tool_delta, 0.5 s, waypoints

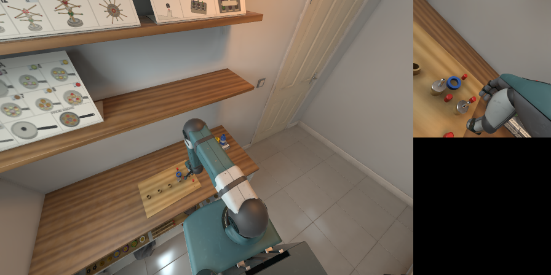R -127 968 494, 1 100 0, -51 0 86, 55, tips 15 11 124, 21 82 125, 4 82 126. Base. Camera 1059, 0 76 65, 100 0 0

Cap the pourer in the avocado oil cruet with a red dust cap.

R564498530499501486499t500499500i500499500m500500500 B500500500
